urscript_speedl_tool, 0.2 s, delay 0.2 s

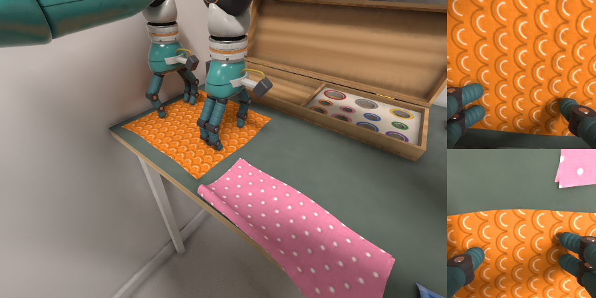R 10 245 330, 2 100 0, -64 1 -77, 71, tips 0 -45 146, 12 44 147, -12 44 147. L -120 246 441, -1 100 0, -63 -1 -77, 71, tips 0 45 145, 12 -44 146, -12 -43 146. Base. Head 10 42. Camera 263, 0 67 74, 100 0 0

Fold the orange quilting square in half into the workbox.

speedl(in_tool([0.000, 0.000, 0.000, 0.00, 0.00, 0.00]), a=5) # right
rq_move(126) # right
set_thumb([0.000, 0.024, 0.000]) # right
set_index([0.000, -0.025, 0.001]) # right
set_middle([0.000, -0.024, 0.000]) # right
speedl(in_tool([0.000, 0.000, 0.000, 0.00, 0.00, 0.00]), a=5) # left
rq_move(127) # left
set_thumb([0.000, -0.023, 0.000]) # left
set_index([0.000, 0.027, -0.001]) # left
set_middle([0.000, 0.026, -0.001]) # left
set_base([0.000, 0.000, 0.00])
set_head([0.00, 0.00])
